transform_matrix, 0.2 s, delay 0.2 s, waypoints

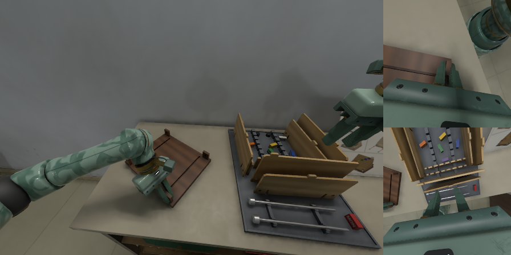R 427 -340 1045, 17 -2 -98, -11 -99 0, 34. L 401 77 816, -29 -37 -88, -78 62 0, 10. Base. Head 0 39. Camera 207 0 1260, 78 0 -63, 0 -100 0
right matrix: 0.979 -0.106 0.174 0.427 -0.104 -0.994 -0.020 -0.340 0.175 0.002 -0.985 1.045; gripper: 0.034
left matrix: -0.551 -0.783 -0.290 0.401 -0.691 0.623 -0.367 0.077 0.468 -0.002 -0.884 0.816; gripper: 0.010
base: 0.000 0.000 0.000
head: 0.002 0.681

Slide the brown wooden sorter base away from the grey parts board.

right matrix: 0.981 -0.100 0.169 0.427 -0.098 -0.995 -0.016 -0.341 0.170 -0.001 -0.985 1.045
left matrix: -0.767 -0.498 -0.404 0.347 -0.439 0.867 -0.234 0.115 0.467 -0.002 -0.884 0.817; gripper: 0.000
